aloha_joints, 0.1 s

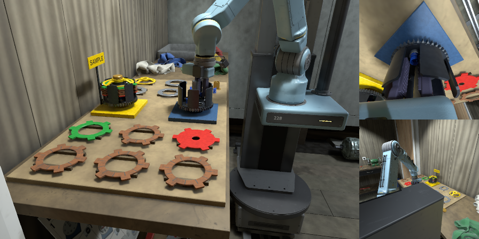R joints 31 28 -21 110 0 51 -43, 380 -343 81, 0 -1 -100, 49 87 -1, 17. Torso joints 425. Base. Camera 1194 -283 343, -90 -15 -41, -17 99 0
[0.545, 0.489, -0.362, 1.916, 0.000, 0.898, -0.755, 0.23, 0.425, 0.000, 0.000, 0.000]

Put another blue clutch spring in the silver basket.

[0.532, 0.453, -0.374, 1.887, -0.045, 0.971, -0.755, 0.23, 0.425, 0.000, 0.000, 0.000]
